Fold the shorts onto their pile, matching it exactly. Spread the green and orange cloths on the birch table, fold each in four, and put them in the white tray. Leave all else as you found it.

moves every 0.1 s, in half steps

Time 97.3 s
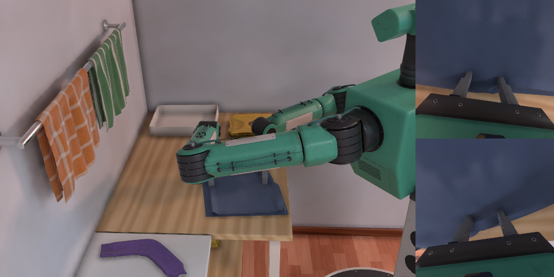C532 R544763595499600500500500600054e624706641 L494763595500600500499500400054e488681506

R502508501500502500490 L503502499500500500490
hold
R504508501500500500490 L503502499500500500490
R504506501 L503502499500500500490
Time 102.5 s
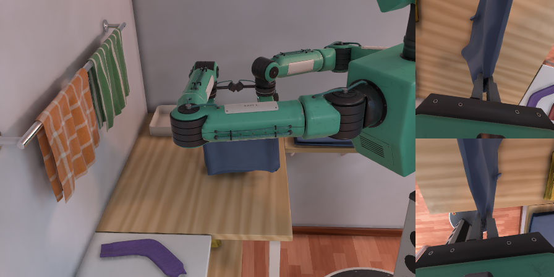C532 R545705596500600500501500600008e621663647 L495705596500600500499500400008e487648503

R508442503e499440508 L509440503499498502500
R509442503e500446506 L508442503
R509440505e502458505 L507440505
R511444506e502456505 L511444506
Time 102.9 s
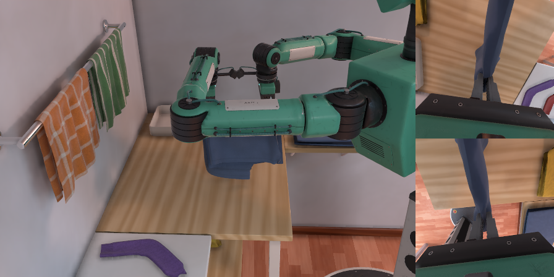C532 R546693597500600500501500600008e622652649 L496693597499600500500500400008e487645505

R524454515e517450517 L524454517500502500500e498490510
R540466525e530464528 L538466529e501492539
R546470532e538482531 L547470534e501490549
R547472534 L548470537e503488550
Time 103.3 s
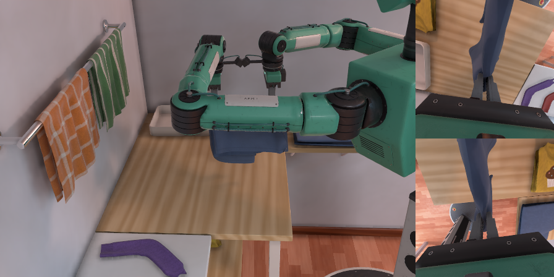C532 R552685601499600500501500600008e627644654 L502686603499600500499500400008e487642511

R547472534501502498500 L545472533500502500500e504486546
R546474532e541472528 L545474533
R548482532501502498500e550462531 L549482535500502500500
R553492536e554476532 L552492538
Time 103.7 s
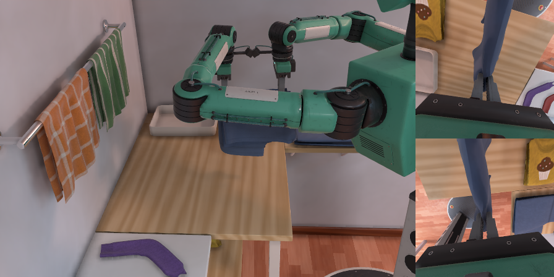C532 R561681609500600501502499600008e637639660 L511681610500600500498500400008e488639521

R555498537498502499500e556498533 L554498539
R554498539 L553498541500502500500
R555498537500502500500 L554498539
R555498537 L554496539
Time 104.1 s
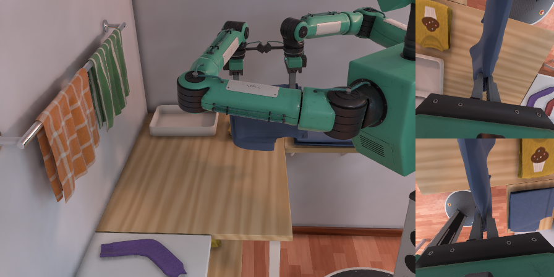C532 R572681617500600500504500600008e649639667 L522681619500600499496499400008e490638532

R555498535 L554496539
R555496537501502498500 L554496539502502501500
R555496537 L554498539
R555498537 L554498539
